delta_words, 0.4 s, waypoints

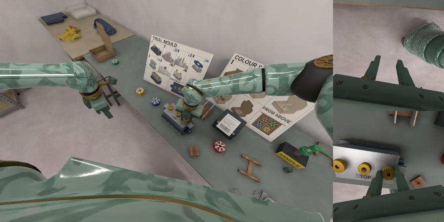R 101 520 299, 0 100 -1, 91 0 -41, 29. L -267 443 291, 0 100 0, 56 0 -83, 39. Base. Camera 612, 0 83 56, 100 0 0

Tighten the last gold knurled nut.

R right 1 away 1 cw 52 tipright 1 close 28 L right 0 B500500500
